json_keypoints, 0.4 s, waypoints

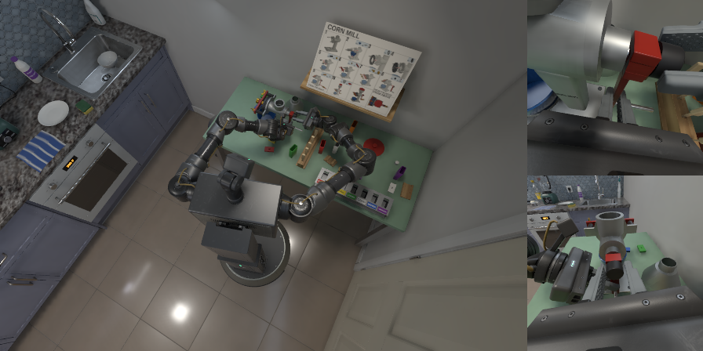R 664 -173 175, 33 89 -31, 94 -29 17, 34. L 670 -138 90, 79 -25 -56, -30 -95 0, 9. Base. Camera -253 -220 1489, 37 11 -92, 19 -98 -5
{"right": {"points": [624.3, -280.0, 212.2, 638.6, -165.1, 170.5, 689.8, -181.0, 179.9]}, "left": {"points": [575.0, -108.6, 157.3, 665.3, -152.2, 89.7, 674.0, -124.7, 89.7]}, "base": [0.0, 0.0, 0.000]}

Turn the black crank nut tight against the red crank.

{"right": {"points": [619.1, -277.8, 214.7, 633.3, -162.9, 173.1, 684.6, -178.8, 182.4]}, "left": {"points": [574.6, -107.8, 157.6, 665.4, -150.4, 90.6, 673.2, -125.6, 90.4]}, "base": [0.1, 0.0, 0.000]}
